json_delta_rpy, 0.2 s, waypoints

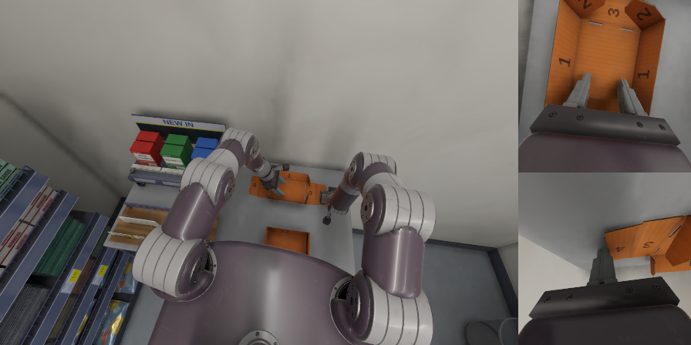R 516 -192 22, 60 -2 -80, -5 100 -7, 0. L 508 18 20, 6 -52 -85, -100 -5 -5, 50. Base. Camera 8 13 930, 52 11 -85, 21 -98 0

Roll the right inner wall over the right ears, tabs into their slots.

{"right": {"position": {"x": 1.3, "y": 1.8, "z": 5.9}, "rotation": {"roll": 4.8, "pitch": 0.4, "yaw": 0.1}}, "left": {"position": {"x": -0.4, "y": -1.0, "z": -9.8}, "rotation": {"roll": 0.3, "pitch": -0.9, "yaw": 0.0}}, "base": {"forward": -0.1, "left": 0.1, "turn_left": 0.0}}
